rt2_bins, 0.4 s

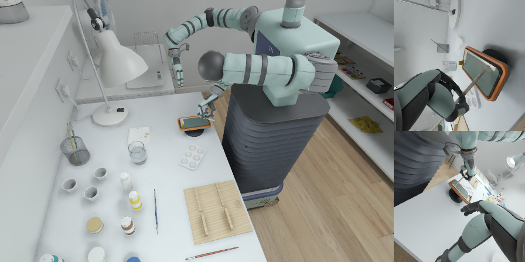R 416 -248 126, 0 0 -100, -1 100 0, 81, tips 13 -16 101, 18 94 102, 3 95 103. L 337 42 98, 0 59 -81, -100 -1 0, 0, tips 16 -31 90, 16 -45 91, 5 -38 54. Base. Camera 547 694 756, -17 -66 -73, -98 21 4

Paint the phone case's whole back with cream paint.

0 128 128 128 128 128 128 0 128 128 128 128 128 128 128 128 128 200 129 128 128 128 128 255 128 128 128 128 128 128 128 128 128 128 128 128
